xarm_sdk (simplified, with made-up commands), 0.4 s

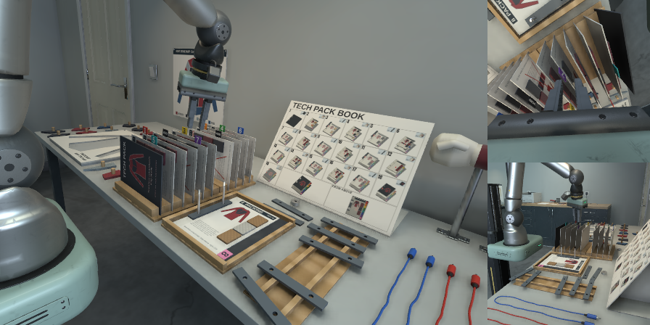R 432 50 211, -2 22 -98, -91 40 11, 19. Camera 12 -493 349, 71 62 -33, 68 -73 8
arm.set_servo_cartesian([432.3, 49.8, 210.7, 173.8, 11.1, -114.7])
arm.set_gripper_position(147)

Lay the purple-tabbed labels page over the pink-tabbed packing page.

arm.set_servo_cartesian([439.1, 113.5, 201.4, 176.8, 15.0, -91.3])
